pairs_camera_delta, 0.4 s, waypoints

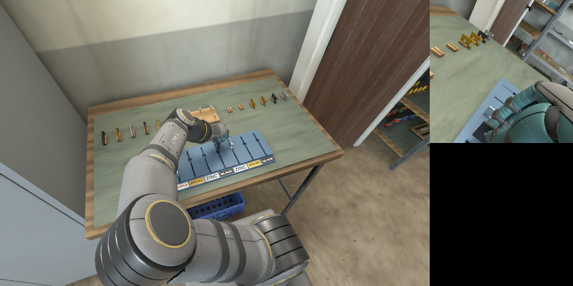R 6 -10 703, -1 40 91, 94 -30 14, 0, tips 13 35 104, 20 45 105, 6 45 105. Base. Camera 623, 0 -61 -79

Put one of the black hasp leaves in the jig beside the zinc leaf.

position x=-2 y=+9 z=+11 rotation rx=-1.7 ry=+2.8 rz=-0.1 thumb thumb_x=+1 thumb_y=+10 thumb_z=-4 index index_x=-1 index_y=-4 index_z=-1 middle middle_x=-1 middle_y=-4 middle_z=-2 | base forward=+0 left=+0 turn_left=+0.0
